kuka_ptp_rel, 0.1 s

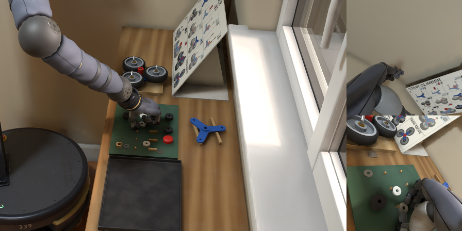R joints 22 74 -71 94 55 -8 12, 400 -397 764, 0 0 -100, 91 42 0, 8, tips 17 30 107, 18 61 108, 6 43 74, -10 40 66, -21 39 59. L joints 87 -7 -36 71 26 -115 41, 610 -23 1313, 0 0 -100, -100 0 0, 96, tips 15 12 123, 21 -106 124, 4 -106 125, -13 -107 122, -28 -104 102. Torso joints 782. Camera 111 -1605 1815, 24 74 -63, 97 -24 8

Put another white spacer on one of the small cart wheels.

R: PTP_REL {A1 -0.07, A2 0.01, A3 0.09, A4 0.04, A5 -0.10, A6 -0.03, A7 0.08}
R: GRIP(6.5)
R: SET_middle({middle_x 0.0, middle_y -0.8, middle_z -2.7})
R: SET_ring({ring_x 0.0, ring_y 0.0, ring_z -2.0})
R: SET_little({little_x -0.2, little_y 0.0, little_z -2.0})
L: PTP_REL {A1 -0.01, A2 0.03, A3 0.01, A4 0.05, A5 0.01, A6 -0.02, A7 0.00}
